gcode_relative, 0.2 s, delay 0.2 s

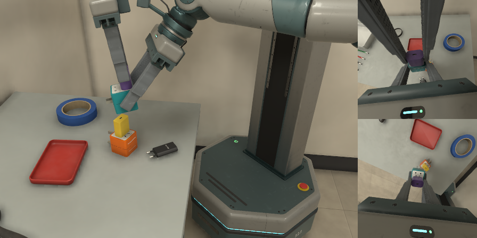R 700 142 234, -10 13 -99, -47 -88 -7, 39. L 699 148 171, 56 -23 -80, -46 -88 -7, 50. Camera 1036 767 588, -51 -65 -56, -79 61 0

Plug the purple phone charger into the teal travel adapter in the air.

T1 G91 G1 X0.3 Y-0.5 Z2.1 A0.0 B0.0 C0.0 S29.0
T2 G91 G1 X0.7 Y0.4 Z-1.9 A0.0 B0.0 C0.0 S39.3
